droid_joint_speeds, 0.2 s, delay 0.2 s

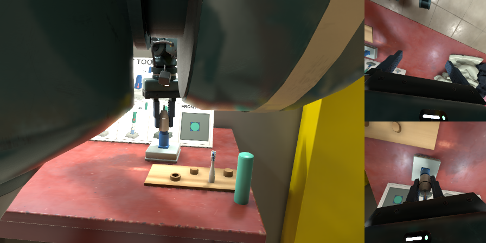R joints 81 26 -84 67 -98 89 -153, 574 -165 101, 0 0 -100, -24 97 0, 27. L joints 91 46 -64 111 -79 115 -112, 399 196 294, 0 0 -100, 0 100 0, 110. Torso joints 333. Base. Camera -99 -166 301, 96 -7 -28, -6 -100 3

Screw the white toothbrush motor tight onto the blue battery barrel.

[-0.03, -0.01, -0.01, -0.01, -0.02, -0.04, 0.00, 1.00, 0.00, 0.00, 0.00, 0.00, 0.00, 0.00, 0.00, 0.00, 0.000, 0.000, 0.000, 0.00]
